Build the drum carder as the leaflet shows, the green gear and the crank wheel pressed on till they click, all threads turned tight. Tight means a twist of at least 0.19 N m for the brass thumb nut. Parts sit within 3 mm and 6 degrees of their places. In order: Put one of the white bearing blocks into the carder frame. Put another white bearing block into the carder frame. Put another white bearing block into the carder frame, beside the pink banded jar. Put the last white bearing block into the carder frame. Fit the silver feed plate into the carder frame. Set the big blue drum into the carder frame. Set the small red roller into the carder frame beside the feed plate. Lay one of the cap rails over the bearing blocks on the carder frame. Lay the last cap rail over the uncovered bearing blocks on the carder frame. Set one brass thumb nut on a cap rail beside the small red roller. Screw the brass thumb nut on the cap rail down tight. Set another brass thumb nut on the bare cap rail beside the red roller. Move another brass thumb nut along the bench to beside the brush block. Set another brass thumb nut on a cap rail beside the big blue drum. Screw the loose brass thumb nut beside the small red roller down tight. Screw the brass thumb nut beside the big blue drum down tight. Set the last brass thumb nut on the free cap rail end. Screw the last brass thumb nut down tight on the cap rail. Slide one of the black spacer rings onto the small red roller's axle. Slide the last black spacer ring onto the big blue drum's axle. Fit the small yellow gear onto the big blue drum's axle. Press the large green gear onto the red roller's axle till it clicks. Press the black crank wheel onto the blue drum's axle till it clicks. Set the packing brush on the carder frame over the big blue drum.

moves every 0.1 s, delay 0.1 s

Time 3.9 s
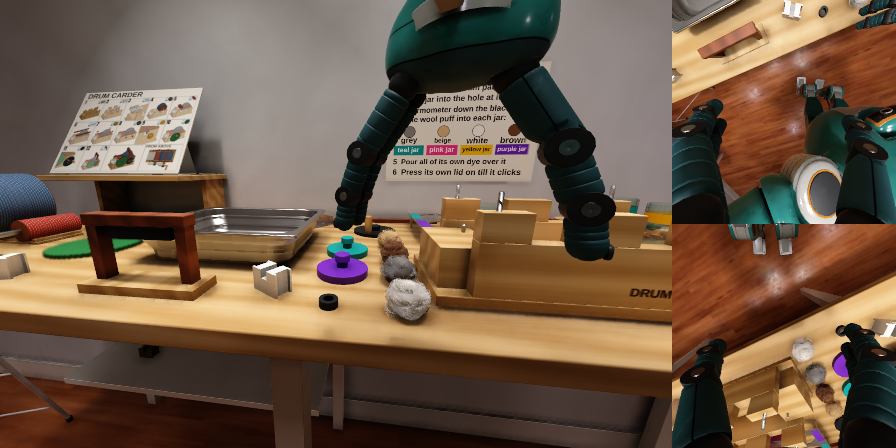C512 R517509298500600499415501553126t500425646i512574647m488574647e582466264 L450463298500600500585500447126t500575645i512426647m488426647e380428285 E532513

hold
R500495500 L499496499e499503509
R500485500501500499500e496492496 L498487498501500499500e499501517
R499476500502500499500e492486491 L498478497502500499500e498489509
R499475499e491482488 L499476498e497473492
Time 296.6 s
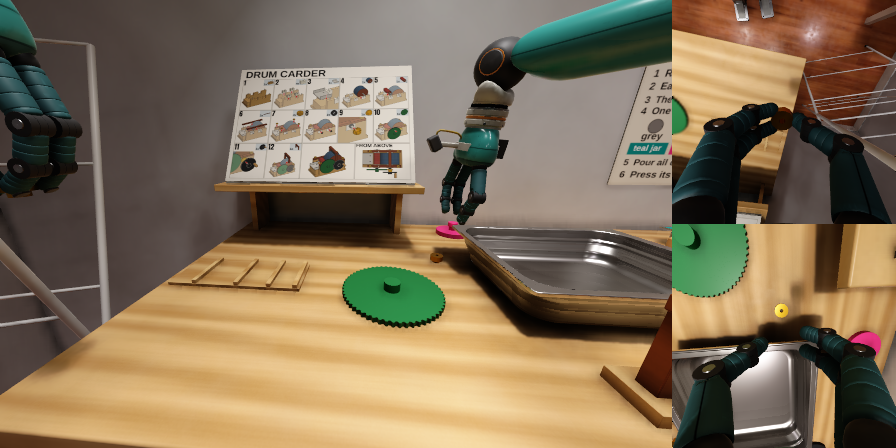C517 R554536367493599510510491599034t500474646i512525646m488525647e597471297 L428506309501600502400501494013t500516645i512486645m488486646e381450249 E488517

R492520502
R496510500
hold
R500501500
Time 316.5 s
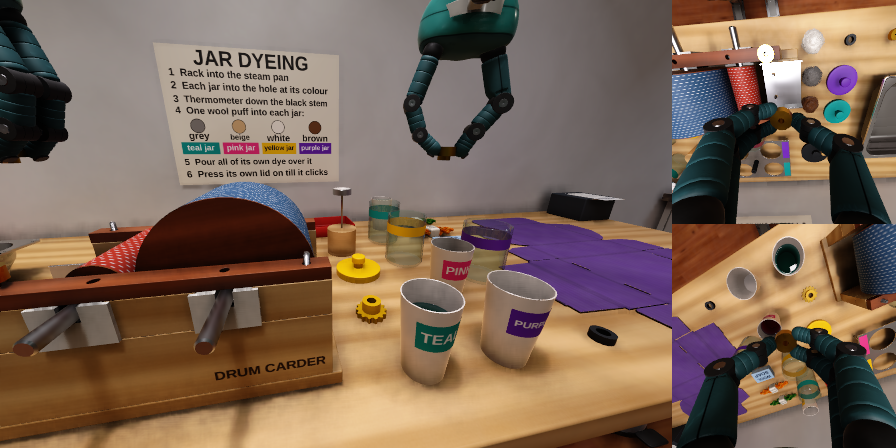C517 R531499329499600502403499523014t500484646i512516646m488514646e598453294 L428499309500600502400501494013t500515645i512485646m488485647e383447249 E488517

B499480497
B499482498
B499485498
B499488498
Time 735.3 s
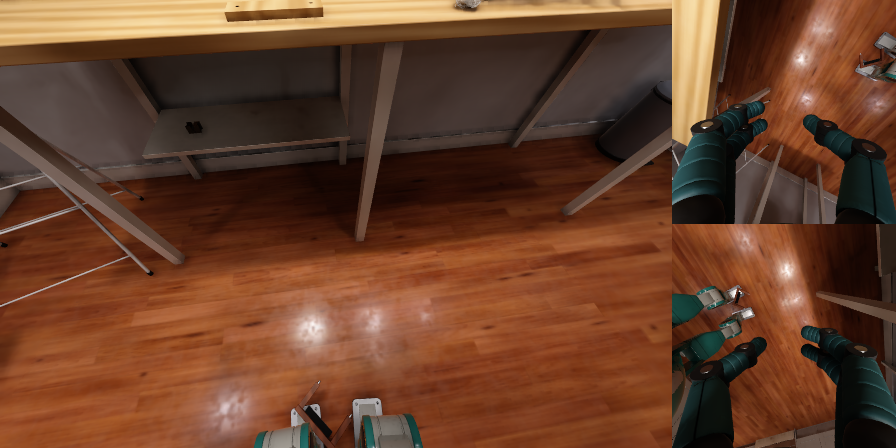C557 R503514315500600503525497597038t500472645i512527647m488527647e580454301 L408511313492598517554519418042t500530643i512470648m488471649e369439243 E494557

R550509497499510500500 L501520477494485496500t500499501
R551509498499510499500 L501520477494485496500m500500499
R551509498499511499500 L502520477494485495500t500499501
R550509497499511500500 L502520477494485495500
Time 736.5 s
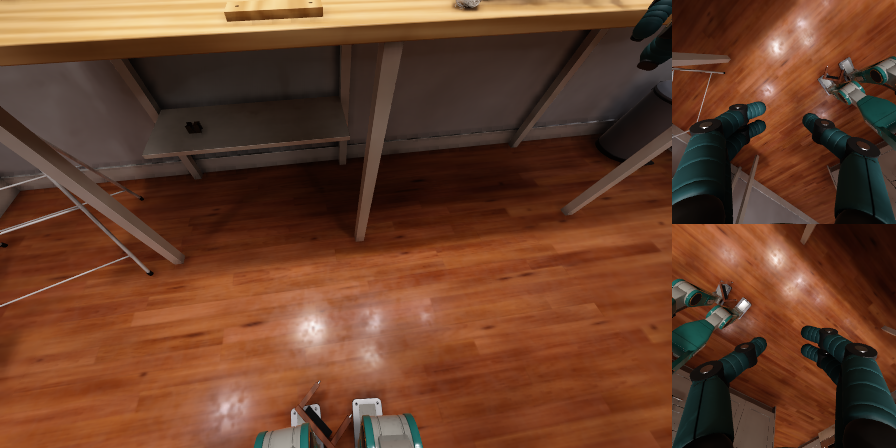C557 R569525312500600500567500574038t500472645i512527647m488527647e627450265 L409526296500600500582500443041t500530645i512472646m488472647e367442239 E494557

R510502500
hold
R499500500
hold
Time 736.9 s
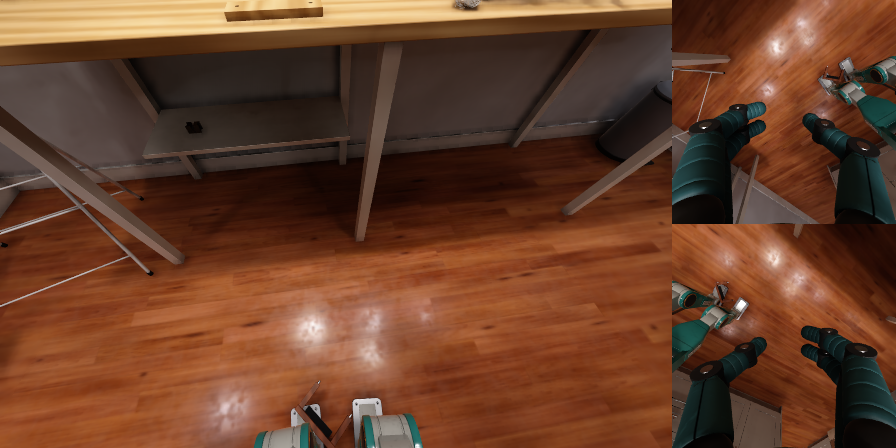C557 R574526312500600500570500572038t500472645i512527647m488527647e628450263 L409526296500600500582500443041t500530645i512472646m488472647e367442239 E494557

hold
R500501500 L500501500
R499505500499500500500 L500505500
R499510500e500509505 L500510499499500500500e497512503
R500513500499500500500e502514505 L500514499e494519503
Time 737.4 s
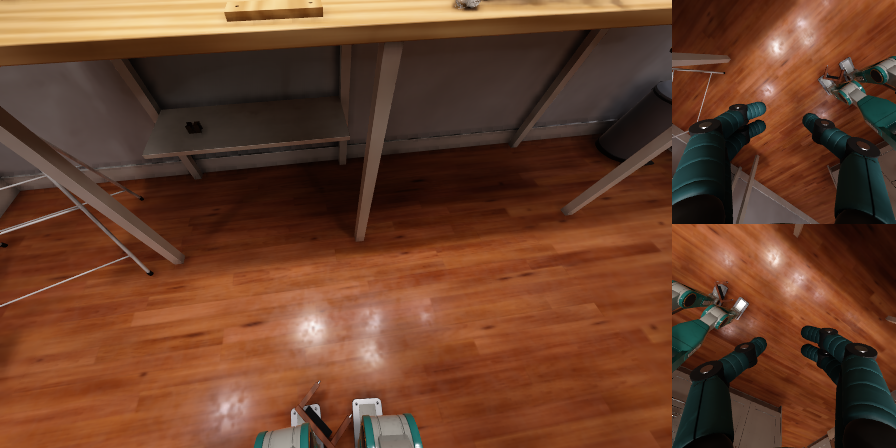C557 R573527312500600500570500572038t500472645i512527647m488527647e628451264 L409527296500600500582500443041t500530645i512472646m488472647e366443240 E494557

R501517499e503517505 L500517499499500500500e494523503
R500515500500500500500e503516504 L500514501500500500500e494521502
R500519499e503520505 L500518500e495524502
R500522499e503524504 L500523499e494529502
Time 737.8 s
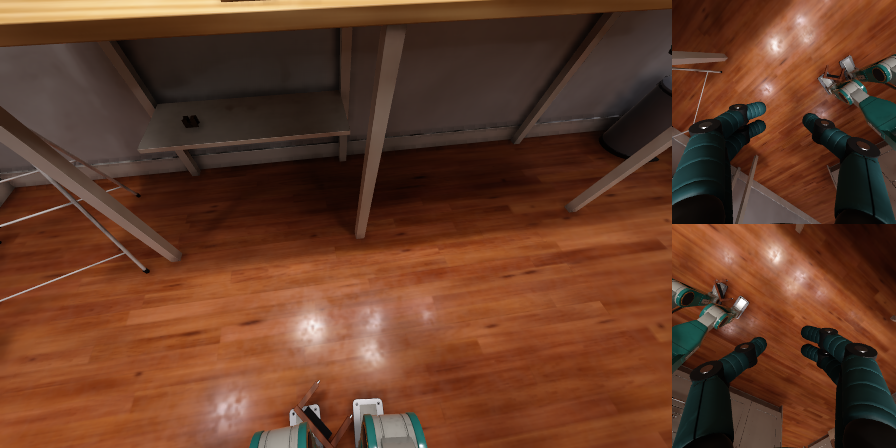C557 R573525312500600498570502572038t500472645i512527647m488527647e630448267 L409525296500600497582499443041t500530645i512472646m488472647e364443243 E494557

R501522501e503523503 L500522501e495528500
R500526500500500500500e502523504 L499526500e497527502
R500523500e501522503 L500524500e497525501
R500519501e501520501 L500519501e498523500
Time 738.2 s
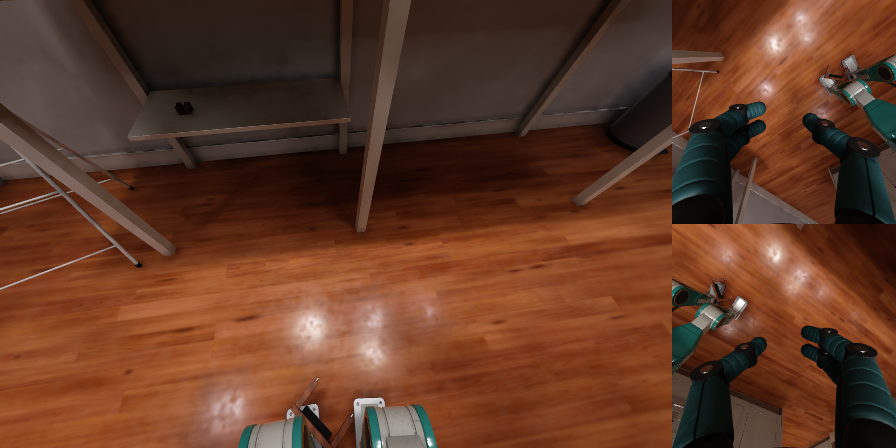C557 R573524313500600498570502572038t500472645i512527647m488527647e630447269 L409524297500600498582499443041t500530645i512472646m488472647e362444244 E494557

R500520500e501520501 L500520500e498524500
R500521500e501520501 L500521500e498523499
R500522500e500520501 L500522500e498523500
R500522500e500520501 L500521501e499523500
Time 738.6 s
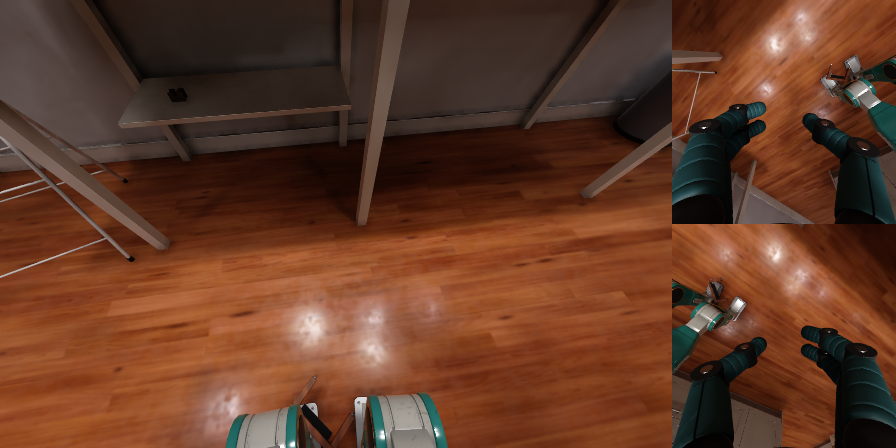C557 R573521315500600498570502572038t500472645i512527647m488527647e631443271 L409521299500600498582499443041t500530645i512472646m488472647e361441246 E494557

R500521500501500500500e500520501 L500521500e499522499
R500521500e500520500 L500521500e499522499
R500522500e500519501 L500522500501500500500e499522499
R500521500e500518502 L500521500e500521499
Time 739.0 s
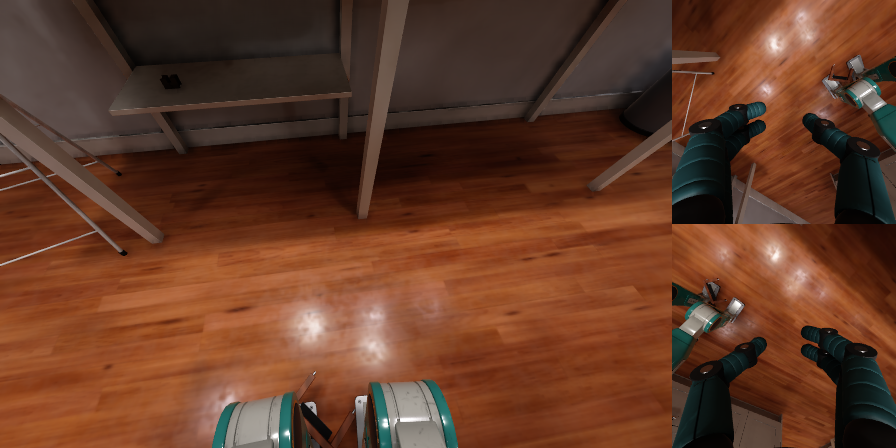C557 R573519316500600499570501572038t500472645i512527647m488527647e630443272 L409519300500600499582499443041t500530645i512472646m488472647e361441247 E494557

R500521501e500518501 L500521500e499519501
R500519500e500517501 L500519500e500517501
R500519500e500516501 L500519500e500518501
R500518500e500516501 L500519500e500518501
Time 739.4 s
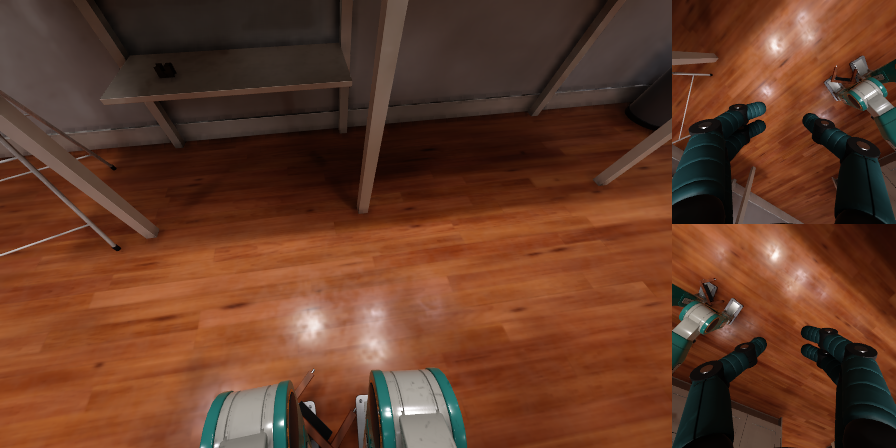C557 R573520317500600499570501572038t500472645i512527647m488527647e630441274 L409520301500600499582500443041t500530645i512472646m488472647e360441248 E494557

R500519501e500516501 L500520500e500518501
R500522500e499517502 L500521501e500519501
R500522500e499517501 L500521501e500519501
R500522500e499518501 L500522500e500520501
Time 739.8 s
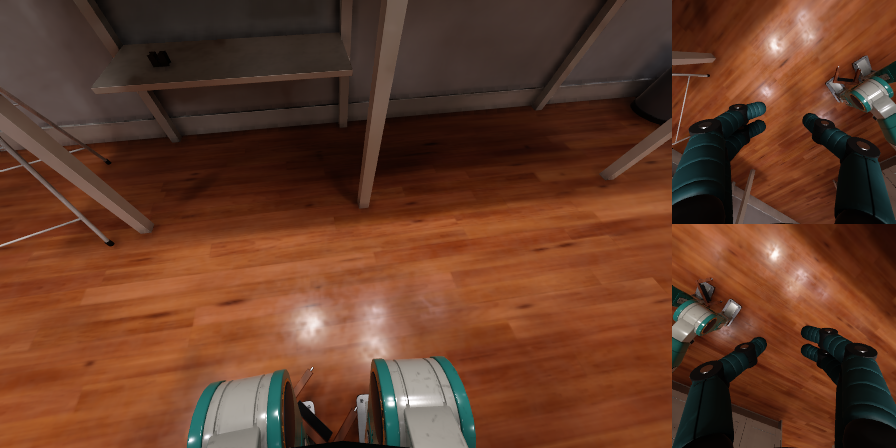C557 R573520317500600499570501572038t500472645i512527647m488527647e630439275 L409520301500600499582499443041t500530645i512472646m488472647e360439250 E494557

R500523500e499518502 L500523500e500520501
R500524500e499518502 L500524500e500520502
R500523501e499517502 L500523501e500519502
R500523500e499516502 L500523500e500519502
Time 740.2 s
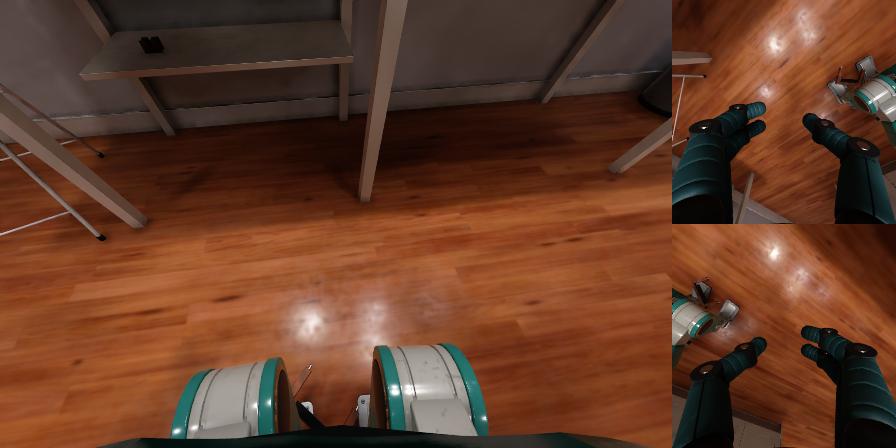C557 R573520318500600499570501572038t500472645i512527647m488527647e630438276 L409520302500600499582499443041t500530645i512472646m488472647e360439250 E494557

R500521500e498514502 L500521500e500517501
R500519500e498513502 L500519500e501516501
R500519500e498512502 L500520500e501515501
R500521500e497513502 L500521500e501516502
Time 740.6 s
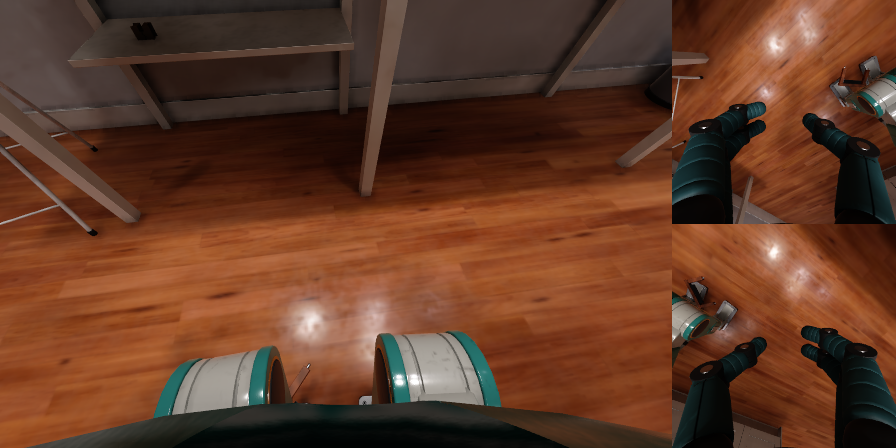C557 R573520318500600499570501572038t500472645i512527647m488527647e629435277 L409520302500600499582500443041t500530645i512472646m488472647e360438251 E494557

R500521500e497512502 L500520500e501515501
R500519501e496511501 L500519500e501514501
R500519500e496510501 L500520500e502514501
R500521500e495510502 L500522500e502515501
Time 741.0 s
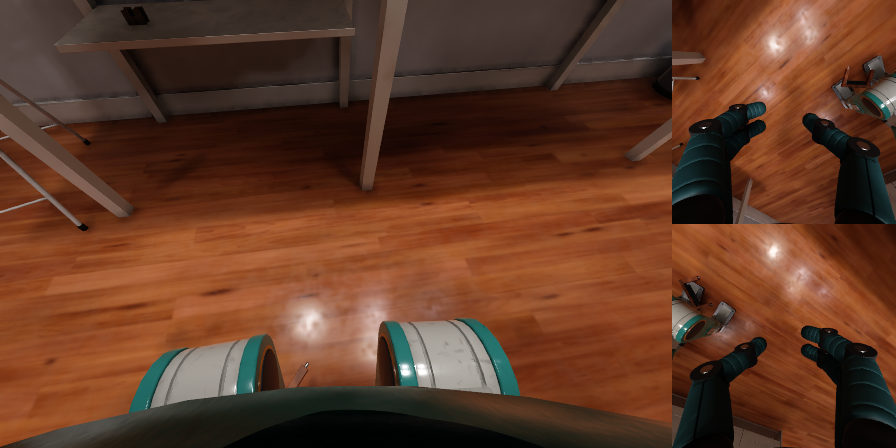C557 R573520317500600499570501572038t500472645i512527647m488527647e627431277 L409520301500600499582500443041t500530645i512472646m488472647e361435251 E494557

R500521500e494510502 L500521500e503514501
R500521500e493508501 L499520501e504510501
R500521500501500500500e488500501 L498520500501499500500e512494501
R501519499e476484501 L498519498500499499500e527471506
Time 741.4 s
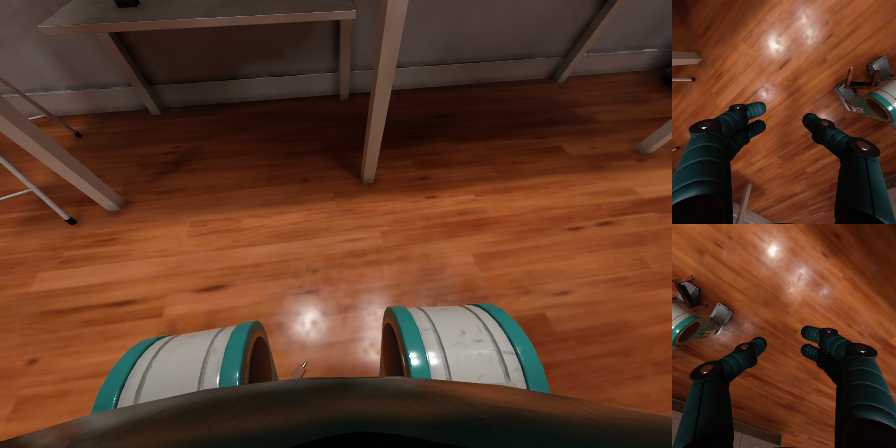C557 R573518316500600499570501572038t500472645i512527647m488527647e624422277 L408518300500600500583500444041t500530645i512472646m488472647e364426251 E494557

R501515499500501500500e459466503 L501516499e545454515
R499514500500500500500e450465507 L502514502500501500500e551458520
R498512502e467483508 L502512502e532481515
R499509501e489500505 L501509501e510499506
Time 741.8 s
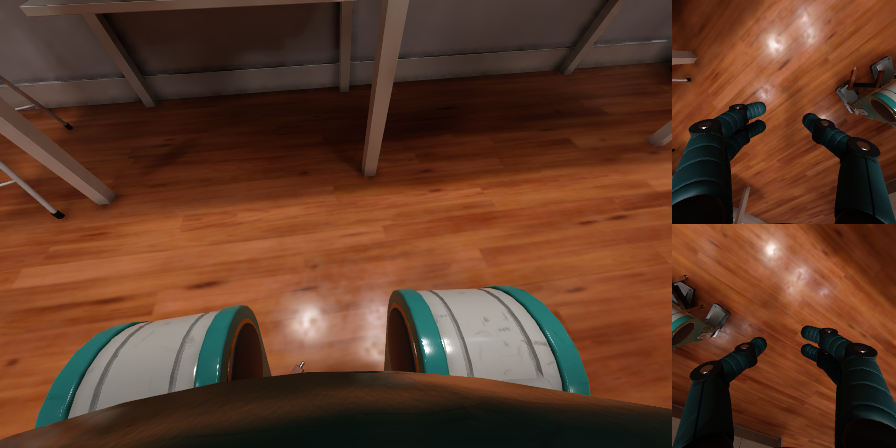C557 R573516316501600500570500572038t500472645i512527647m488527647e607403278 L409516300500600499582500443041t500530645i512472646m488472647e381404257 E494557

R500505500e500504503 L500505500e500504502
R500502500499500500500e501503502 Le499503501
hold
hold
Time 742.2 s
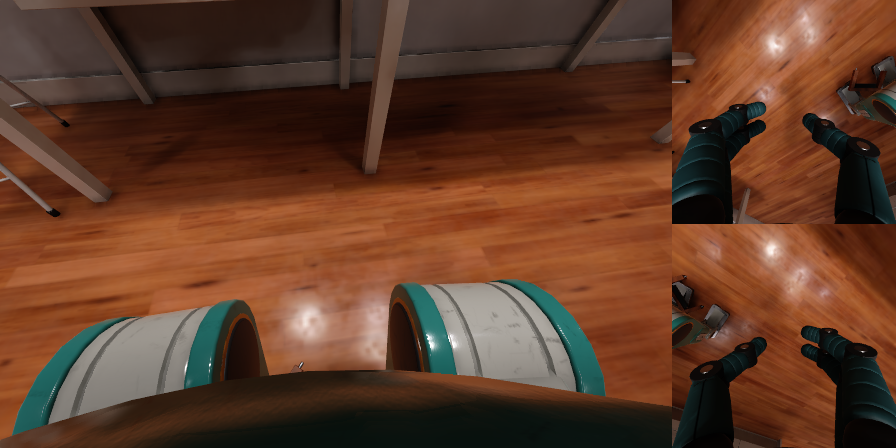C557 R573516316500600499570500572038t500472645i512527647m488527647e607403279 L409516300500600500582499443041t500530645i512472646m488472647e381403257 E494557

E528500
hold
R500501500
hold
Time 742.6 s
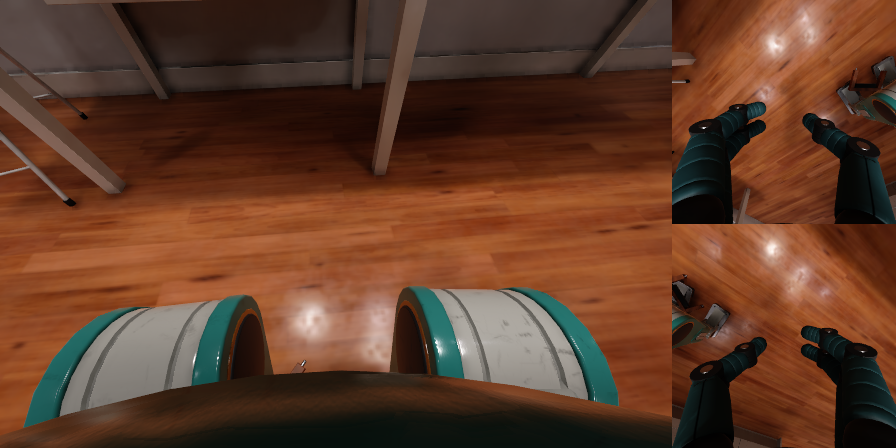C557 R579516309500600499575501566038t500472645i512527647m488527647e610403270 L414516307500600499577499437041t500530645i512472646m488472647e383403266 E499557

hold
hold
hold
L500501501
L500502501499499500500
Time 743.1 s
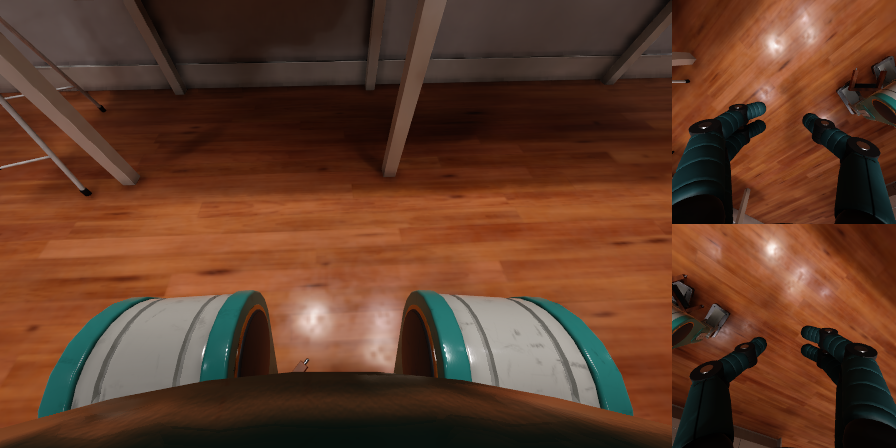C557 R580516308500600499576501565038t500472645i512527647m488527647e611403268 L415517308500600499576499436041t500530645i512472646m488472647e383403268 E500557

L499505502499497499500e494507503
L499508504499495498500e489512503
L499512505499493496500e485517505
L499515506499491496500e482521506
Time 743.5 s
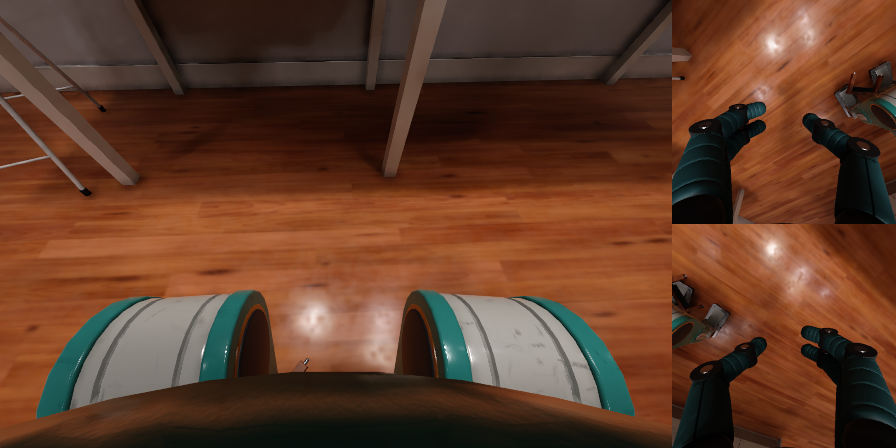C557 R580516308500600499576501565038t500472645i512527647m488527647e611403268 L415520309504600498581496441041t500530645i512472646m488472647e379408270 E500557

L498518506498489496500e480527506
L498523506497487495500e478532506
L498527506497485494500e478537506
L499530504496483494500e478541505
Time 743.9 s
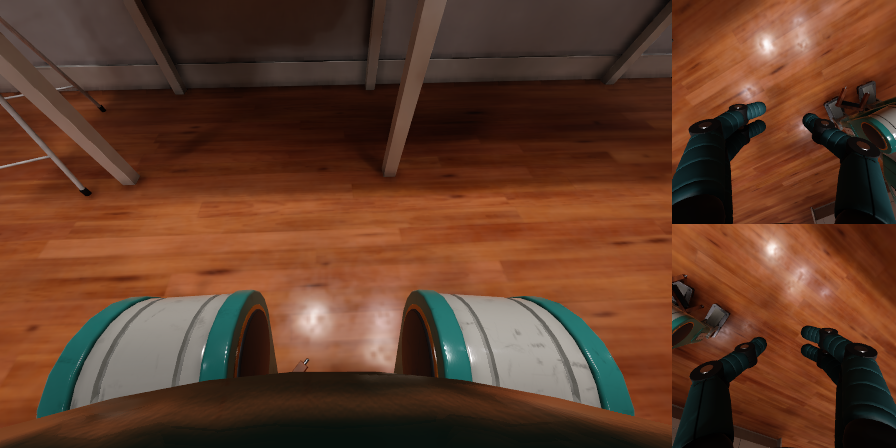C557 R580516308500600499576501565038t500472645i512527647m488527647e611403268 L414529312512599496590488457041t500530645i512472646m488472647e370422273 E500557

L500534501495482495500e479546503
L500538499494482495500e481549501
L501541496493481495500
L503543493492480495500
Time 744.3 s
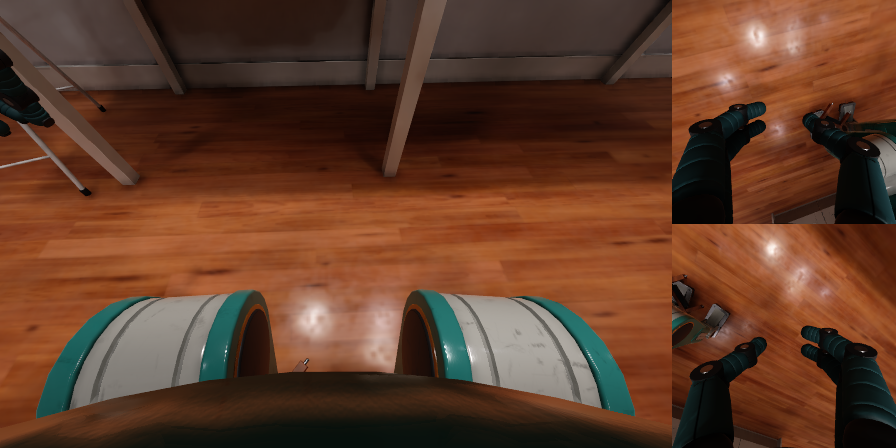C557 R580516308500600499576501565038t500472645i512527647m488527647e611403268 L415547311523597491597476489041t500530645i512472646m488472647e362442273 E500557

L506546490491480496500
L508547486490480497500
L510545483489481498500e497554489
L512544480489482498500e501553487
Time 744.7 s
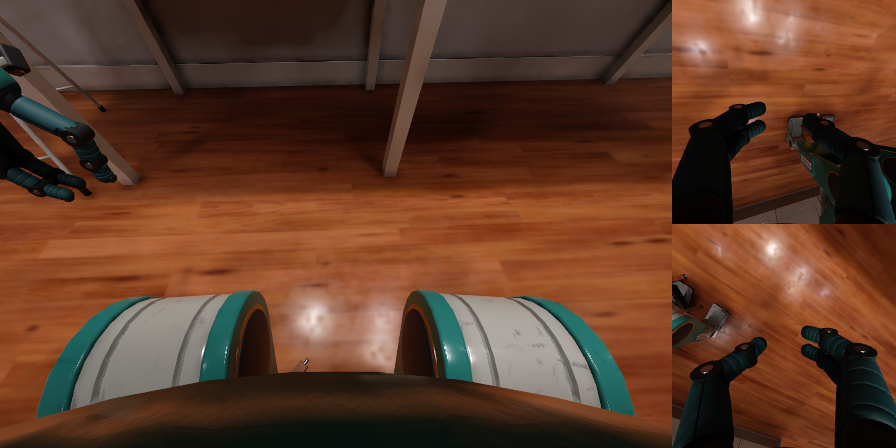C557 R580516308500600499576501565038t500472645i512527647m488527647e611403268 L418565305530594484595473518041t500530645i512472646m488472647e359467270 E500557

L514542478489483498500e504549486
L515539477489484499500e507545486
L516535477490486500500e509541486
L516531478491488500500e510536486
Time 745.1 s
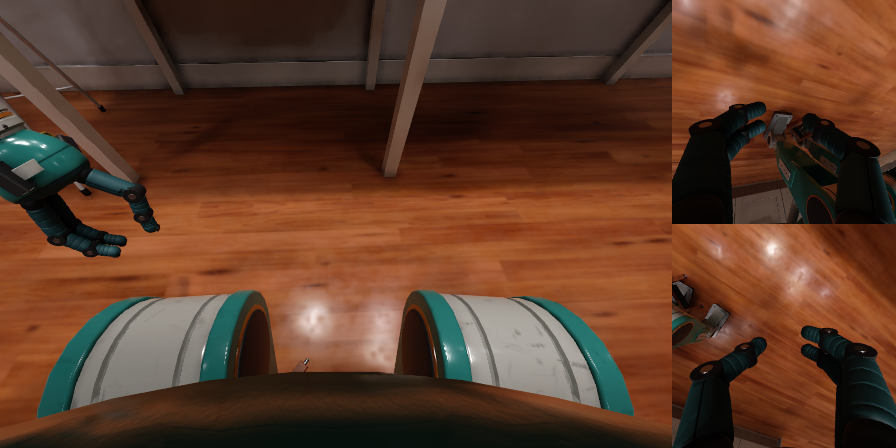C557 R580516308500600499576501565038t500472645i512527647m488527647e611403268 L425582295537590477587476544041t500530645i512472646m488472647e362487264 E500557

L516526480492489500500e510530488
L514521482492491500500e509524490
L512516485494494500500e508519492
L509512489496496500500e506513493
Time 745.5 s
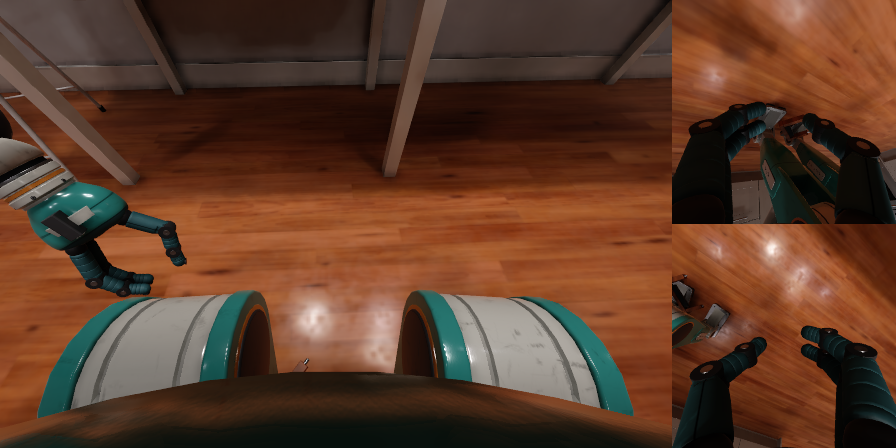C557 R580516308500600499576501564038t500472645i512527647m488527647e611403268 L431591287540587472580482557041t500530645i512472646m488472647e366498259 E500557

L505507493498497500500
hold
hold
L500500501500500500500
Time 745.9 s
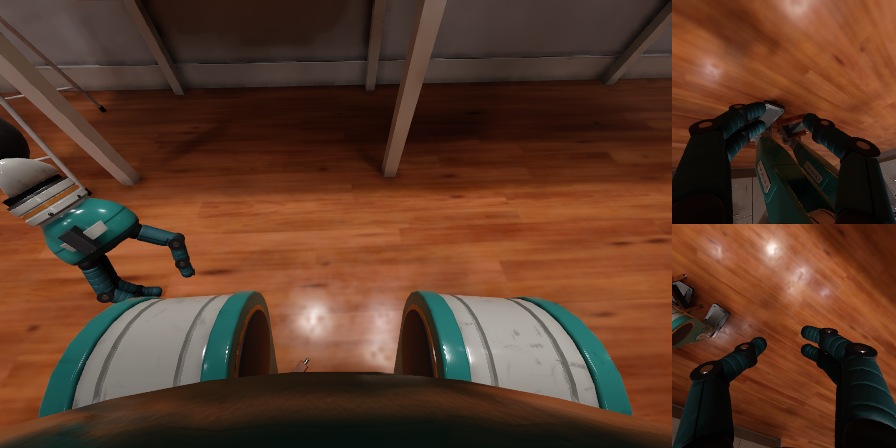C557 R580517308500600499576501564038t500472645i512527647m488527647e611403268 L433593285541587472578483560041t500530645i512472646m488472647e366500258 E500557

hold
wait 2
L515506494497499501500
L530513487495497502500
L537516484494497502500
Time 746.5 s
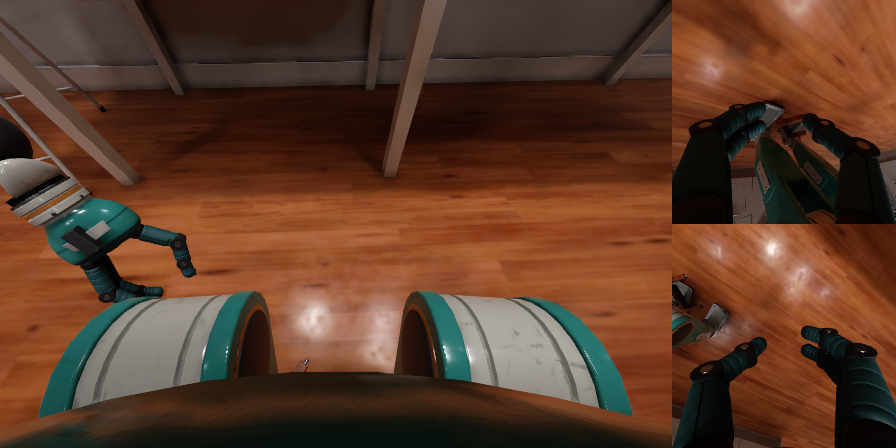C557 R580517308500600499576501565038t500472645i512527647m488527647e611403268 L437595284541586470578485561041t500530645i512472646m488472647e370505258 E500557

L536515485494497503500
L536515485493497503500
L536515486493497502500
L535515485494497502500
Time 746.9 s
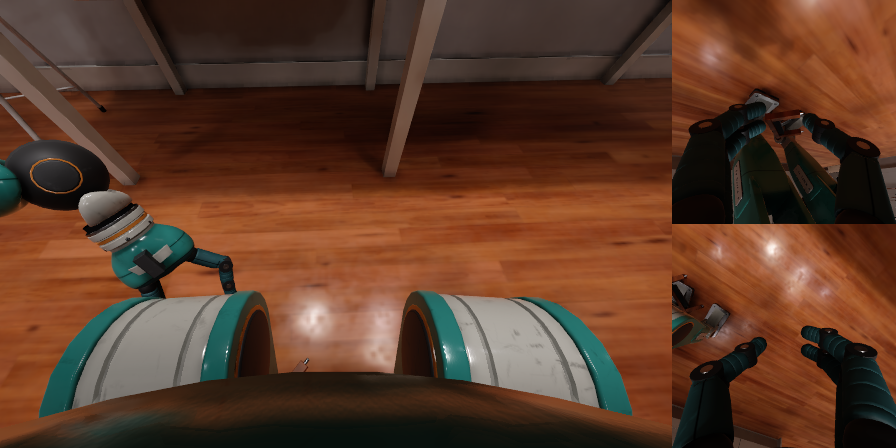C557 R580517308500600499576501565038t500472645i512527647m488527647e611403268 L453602277539584463575494566041t500530645i512472646m488472647e380517259 E500557

L533514485495497502500
L532513484496497502500
L532511484497498501500
L530510484498499501500
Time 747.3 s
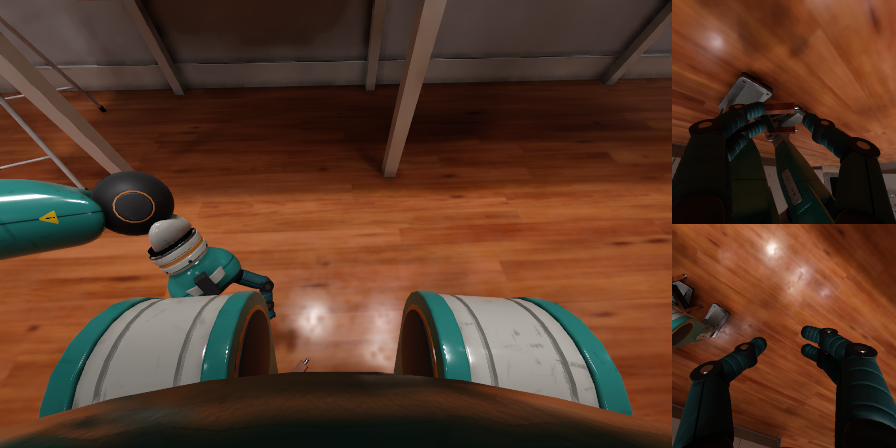C557 R580517308500600499576501565038t500472645i512527647m488527647e611403268 L469608269539582458572501569041t500530645i512472646m488472647e390526258 E500557

L528509484498499501500
L526509483
L526508483
L525507483
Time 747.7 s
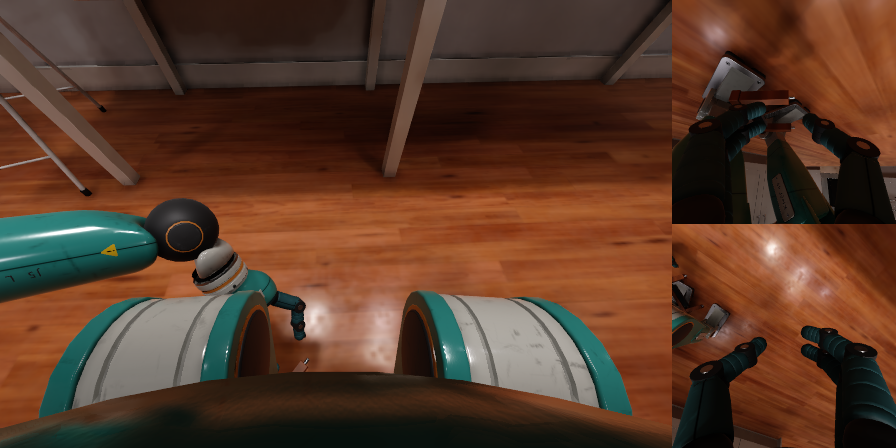C557 R580517308500600499576501565038t500472645i512527647m488527647e611403268 L479612263538582457571503570041t500530645i512472646m488472647e399532256 E500557

L523506483
L517505487
L511503492
hold
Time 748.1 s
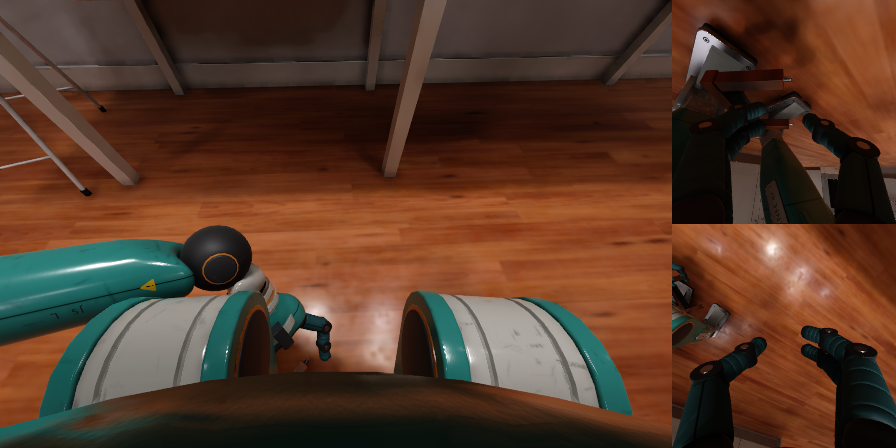C557 R580517308500600499576501565038t500472645i512527647m488527647e611403268 L488614257538582457571503570041t500530645i512472646m488472647e404535253 E500557

L502500499
hold
hold
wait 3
L501506499
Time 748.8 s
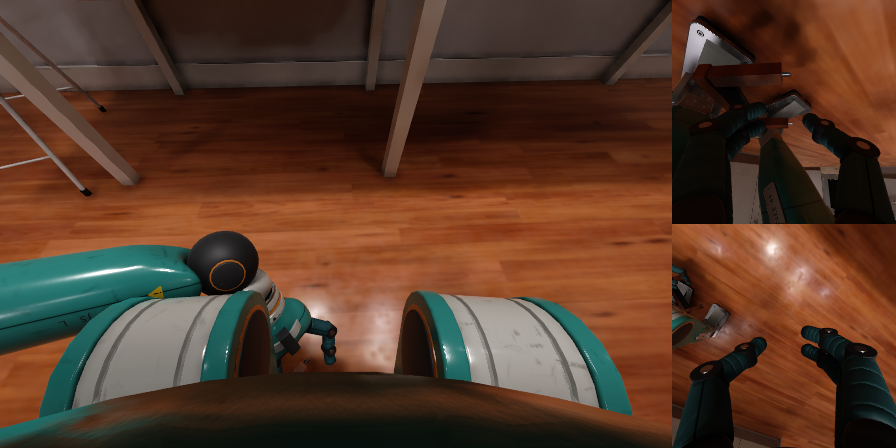C557 R580517308500600499576501564038t500472645i512527647m488527647e611403268 L489614256538582457571503570041t500530645i512472646m488472647e405535253 E500557

L502512498
L503514497
L503512497
L502510498
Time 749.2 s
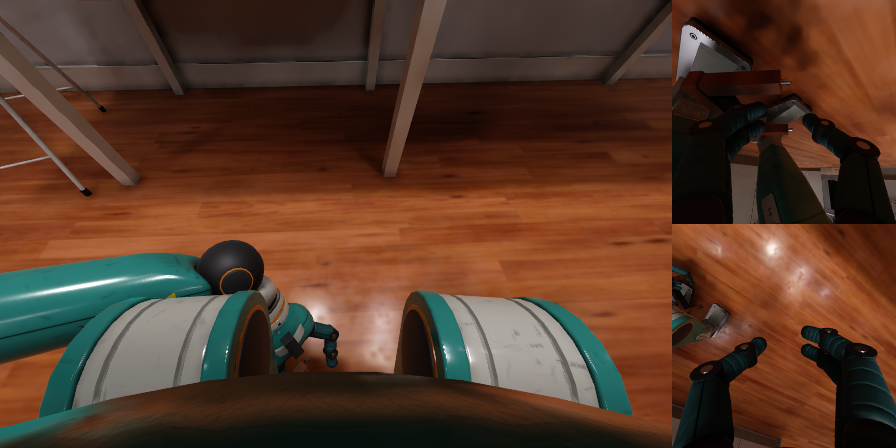C557 R580517308500600499576501565038t500472645i512527647m488527647e611403268 L490619255538582457571503570041t500530645i512472646m488472647e407536253 E500557

L501507499e502502505
L498503503
L494501507
L492500510
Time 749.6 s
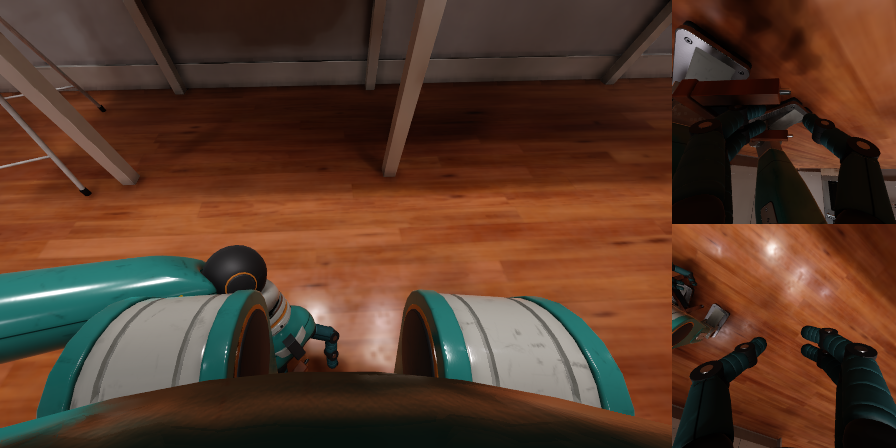C557 R580516308500600499576501565038t500472645i512527647m488527647e611403268 L489621256538582457571503570041t500530645i512472646m488472647e407536255 E500557

L490500511
L488500513
L488500514i500499501
L487500515
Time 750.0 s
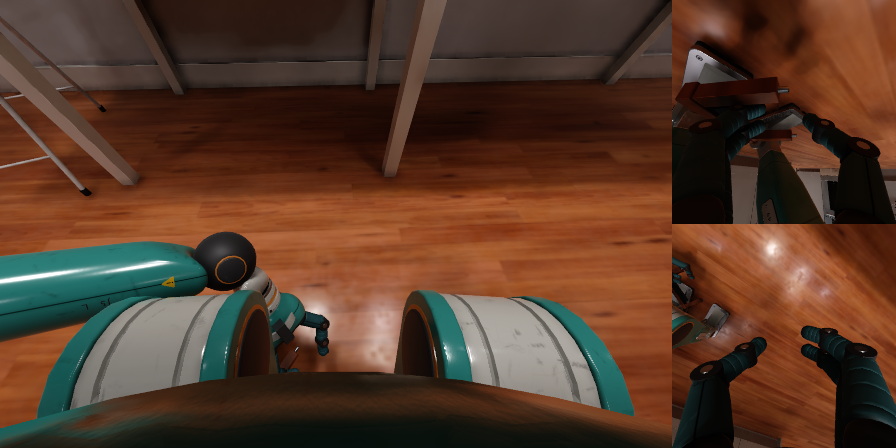C557 R580516308500600499576501565038t500472645i512527647m488527647e611403268 L484621261538582457571503570041t500530645i512472646m488472647e405535258 E500557

L486500515
L485500516501499501500
L485500517i500501500
L485500517501499502500
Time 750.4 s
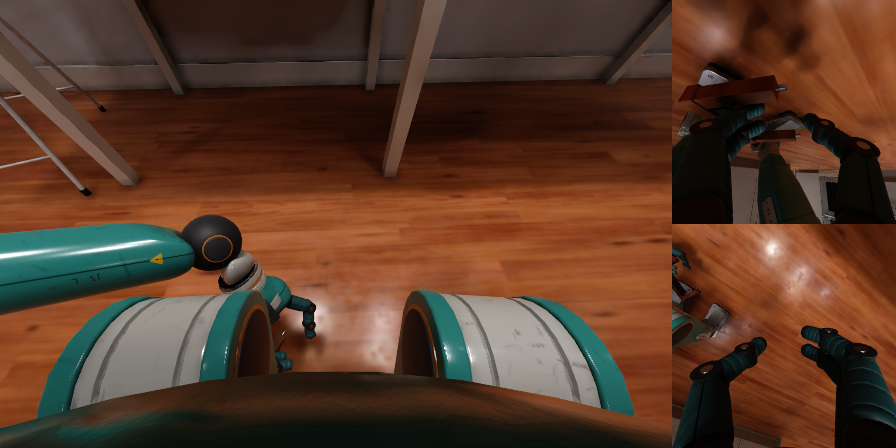C557 R580516308500600499576501565038t500472645i512527647m488527647e611403268 L477621269538583459571503571041t500530645i512471647m488472647e401533261 E500557

L485500516502498503500
L485500516503497503500i500501499
L486500516503497503500
L485501517503497504500
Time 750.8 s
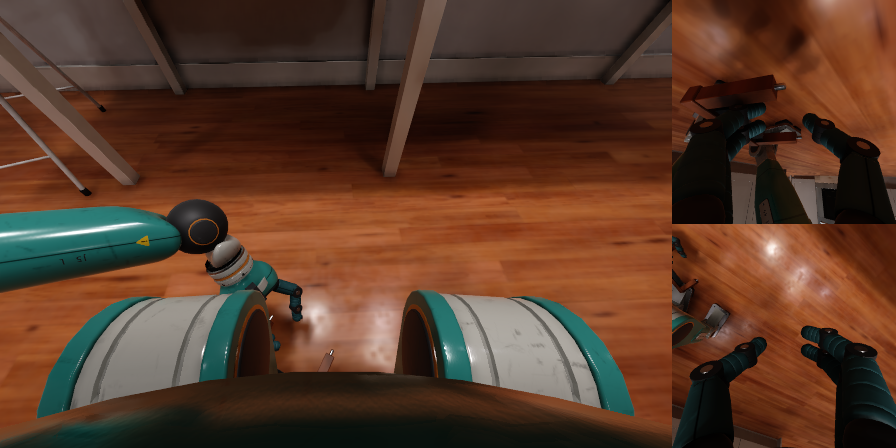C557 R580516308500600499576501565038t500472645i512527647m488527647e611403268 L471621276535586463567504574040t500530645i512473646m488472647e398531262 E500557

L487500516502497504500
L490500512502498502500
L494500507501499501500
L497500503i500499500
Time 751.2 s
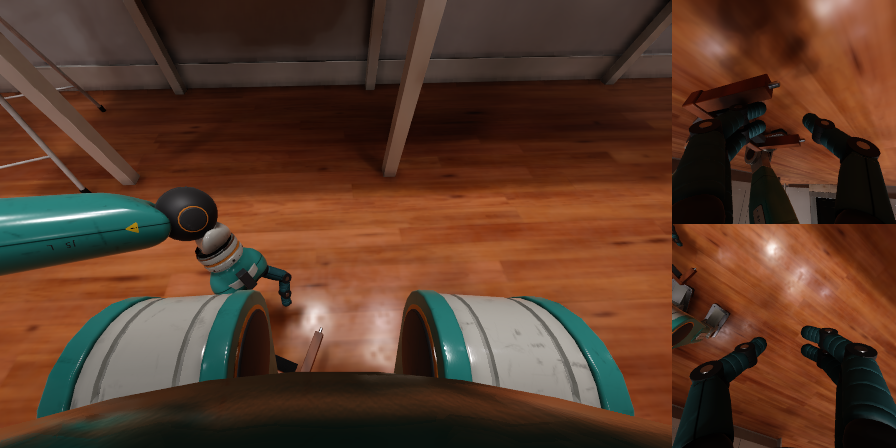C557 R580516308500600499576501565038t500472645i512527647m488527647e611403268 L467621281534588466565504576040t500530645i512473646m488472647e396530264 E500557

L499500501501500501500
L499501500
L500501499500500500500
hold
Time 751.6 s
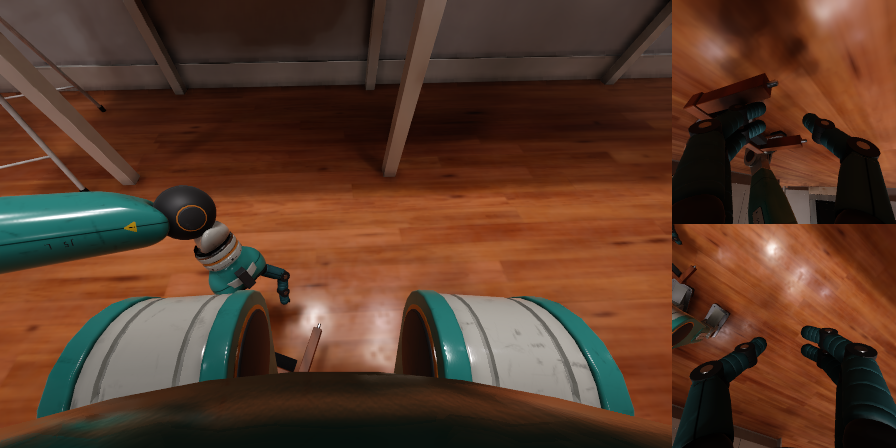C557 R580516308500600499576501565038t500472645i512527647m488527647e611403268 L467621281533588467565504576041t500530645i512472646m488472647e396530264 E500557

Li500499501
L500500500
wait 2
L501490499t500496501i500505500m500505500
L502481498501502500500
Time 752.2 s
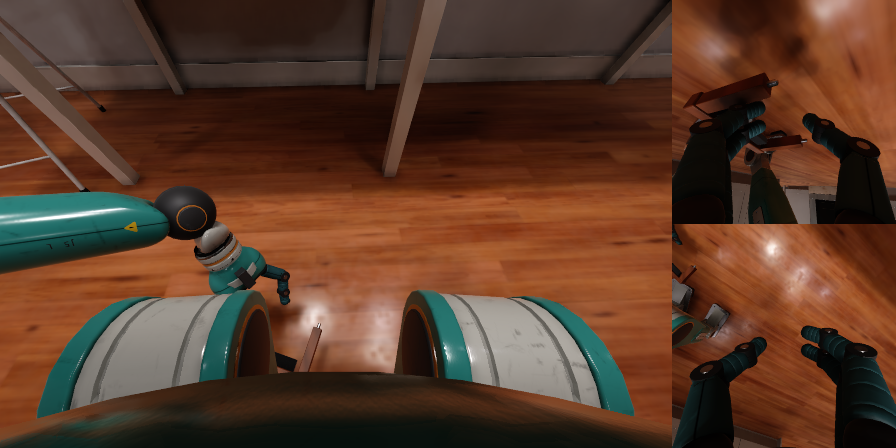C557 R580516308500600499576501565038t500472645i512527647m488527647e611403268 L467620281533588467565504576040t500529645i512472647m488472647e396529264 E500557

L500483498503507500500t500496500
L497490498504511501500t500491497i500508498m500507498
L496494499505514501500t500499500i500501500m500501500
L496496499506515501500
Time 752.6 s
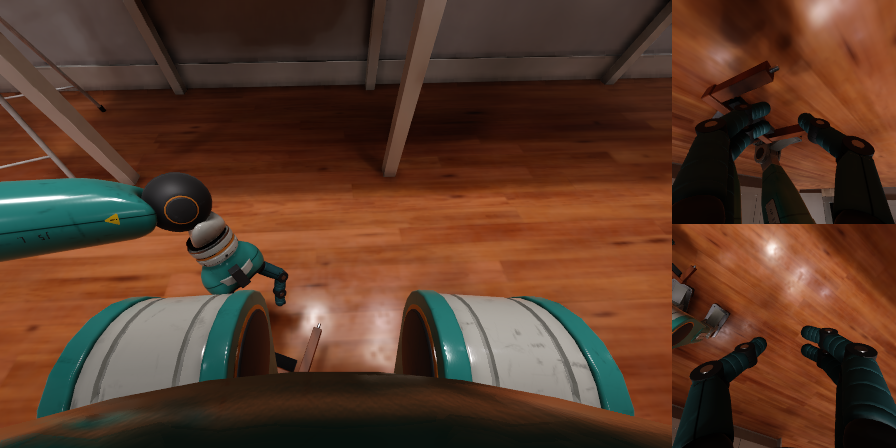C557 R580516308500600499576501565038t500472645i512527647m488527647e611403268 L466614280527590467575501566026t500522644i512479646m488479646e393527265 E500557

L495499498507517501500
L495499498507517501500
L494500498507517501500i500499500m500499500
L494500498507517501500
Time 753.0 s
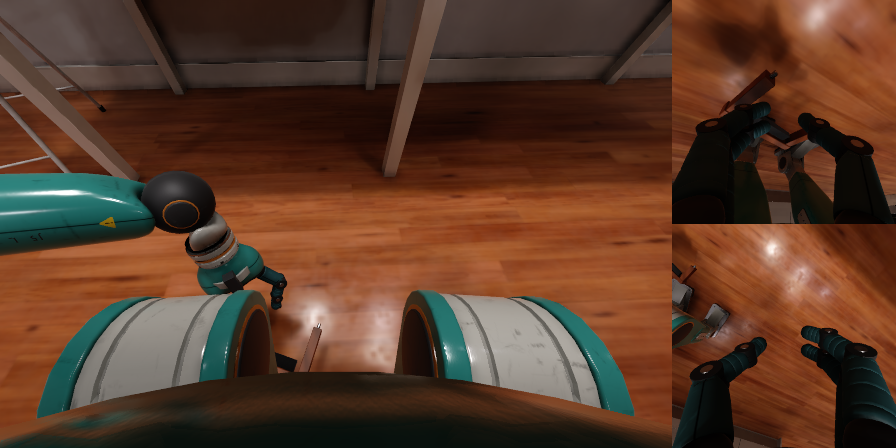C557 R580516308500600499576501565038t500472645i512527647m488527647e611403268 L464614279518594471589496545031t500525646i512477647m488477647e392526268 E500557

L494500498507517501500
L494499498507517501500
L494499498506517501500
L494499498506518502500
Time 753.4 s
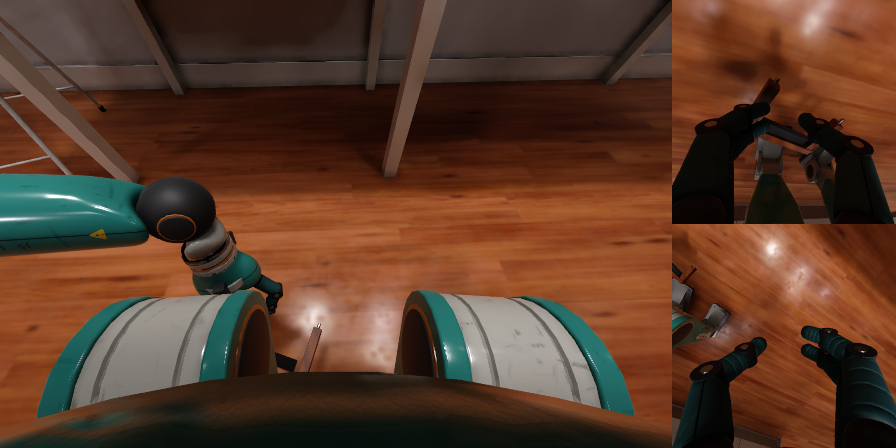C557 R580516308500600499576501565038t500472645i512527647m488527647e611403268 L461614279510597477598494520031t500525646i512477647m488477647e391525270 E500557

L495500498507517502500
L494500498507517501500
L494500497507517501500
L494500498507517501500
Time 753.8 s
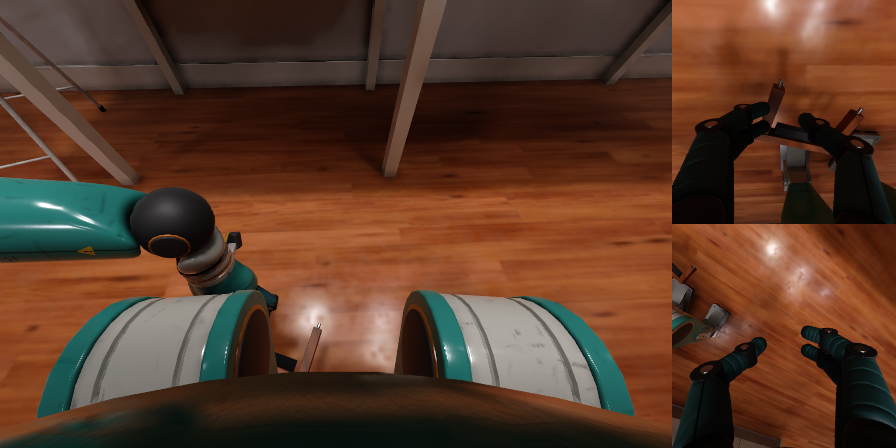C557 R580516308500600499576501565038t500472645i512527647m488527647e611403268 L458614278503599486600496494031t500525646i512477647m488477647e390524272 E500557

L494499498507517501500
L494499498506516501500
L496500498504511501500
L498500500502506500500
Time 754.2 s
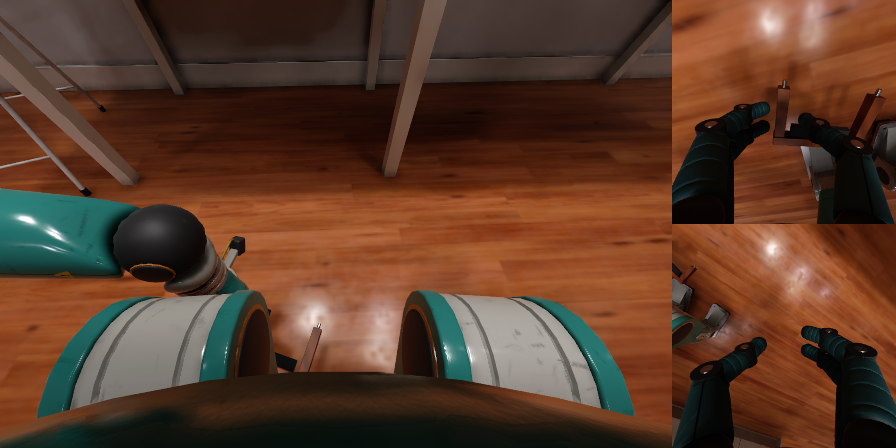C557 R580516308500600499576501565038t500472645i512527647m488527647e611403268 L456613277500600494596498471031t500525646i512477647m488477647e389523272 E500557

L499500500501502500500
hold
hold
hold
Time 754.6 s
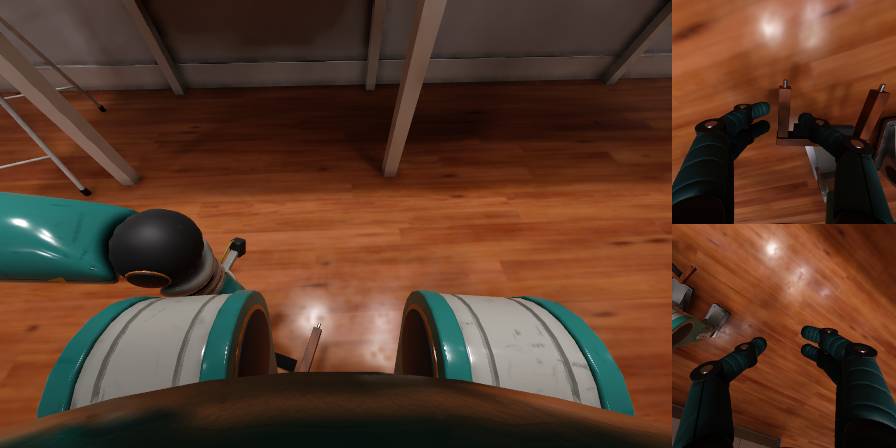C557 R580516308500600499576501565038t500472645i512527647m488527647e611403268 L456613277500600495595499470031t500525646i512477647m488477647e389522272 E500557

hold
L501509500
L501518501
L501521501
L500518501
